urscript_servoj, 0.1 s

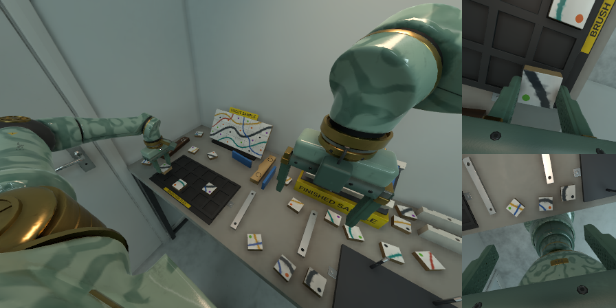R joints 124 10 -93 104 -95 103 -120, 347 24 308, 0 0 -100, 0 -100 0, 110. L joints 98 89 -112 87 -112 83 -111, 361 590 64, 0 -1 -100, -100 -9 1, 45. Torso joints 360. Base. Head 36 39. Camera 128 50 548, 63 45 -63, 58 -81 0
servoj([2.1653, 0.1663, -1.6236, 1.8096, -1.6515, 1.8022, -2.0950]) # right
rq_move(0) # right
servoj([1.7141, 1.5460, -1.9614, 1.5125, -1.9529, 1.4531, -1.9399]) # left
rq_move(151) # left
set_torso([0.360])
set_base([0.000, 0.000, 0.0000])
set_head([0.6205, 0.6833])

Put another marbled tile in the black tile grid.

servoj([1.6850, 1.5472, -1.9732, 1.4710, -1.9278, 1.4013, -2.0417]) # left
rq_move(174) # left
